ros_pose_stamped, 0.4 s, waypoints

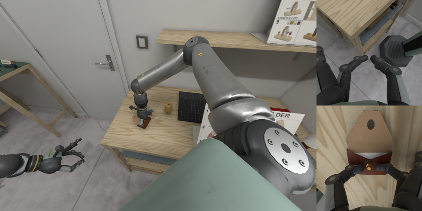R 518 -211 9, -1 0 -100, 62 -78 0, 22, tips 0 -20 128, 23 102 129, 0 19 130, -23 102 129. L 482 183 48, -6 -63 -77, -99 11 -1, 5, tips 0 12 145, 23 -102 129, 0 -10 146, -23 -103 129. Base. Head -35 47. Camera 120 -45 630, 56 -39 -73, -57 -82 0
right_pose: {position: {x: 0.5183, y: -0.2109, z: 0.0090}, orientation: {x: 0.944, y: 0.330, z: -0.006, w: 0.000}}
right_gripper: {position: 0.0215}
right_thumb: {thumb_x: 0.0000, thumb_y: -0.0201, thumb_z: 0.1284}
right_index: {index_x: 0.0230, index_y: 0.1020, index_z: 0.1293}
right_middle: {middle_x: 0.0000, middle_y: 0.0191, middle_z: 0.1300}
right_ring: {ring_x: -0.0230, ring_y: 0.1023, ring_z: 0.1290}
left_pose: {position: {x: 0.4816, y: 0.1829, z: 0.0479}, orientation: {x: 0.628, y: -0.701, z: 0.228, w: 0.249}}
left_gripper: {position: 0.0047}
left_thumb: {thumb_x: 0.0000, thumb_y: 0.0120, thumb_z: 0.1449}
left_index: {index_x: 0.0230, index_y: -0.1022, index_z: 0.1294}
left_middle: {middle_x: 0.0000, middle_y: -0.0104, middle_z: 0.1464}
left_ring: {ring_x: -0.0230, ring_y: -0.1026, ring_z: 0.1288}
base: {forward: 0.0000, left: 0.0000, turn_left: 0.000}
head: {pan: -0.612, tilt: 0.821}

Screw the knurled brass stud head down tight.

right_pose: {position: {x: 0.5177, y: -0.2111, z: 0.0049}, orientation: {x: 0.944, y: 0.330, z: -0.007, w: 0.000}}
right_gripper: {position: 0.0138}
right_thumb: {thumb_x: 0.0000, thumb_y: -0.0160, thumb_z: 0.1293}
right_index: {index_x: 0.0230, index_y: 0.1022, index_z: 0.1291}
right_middle: {middle_x: 0.0000, middle_y: 0.0153, middle_z: 0.1309}
right_ring: {ring_x: -0.0230, ring_y: 0.1019, ring_z: 0.1292}
left_pose: {position: {x: 0.4820, y: 0.1829, z: 0.0474}, orientation: {x: 0.630, y: -0.699, z: 0.228, w: 0.250}}
left_gripper: {position: 0.0049}
left_thumb: {thumb_x: 0.0000, thumb_y: 0.0118, thumb_z: 0.1446}
left_index: {index_x: 0.0230, index_y: -0.1030, index_z: 0.1296}
left_middle: {middle_x: 0.0000, middle_y: -0.0102, middle_z: 0.1466}
left_ring: {ring_x: -0.0230, ring_y: -0.1030, ring_z: 0.1294}
base: {forward: -0.0001, left: -0.0001, turn_left: 0.000}
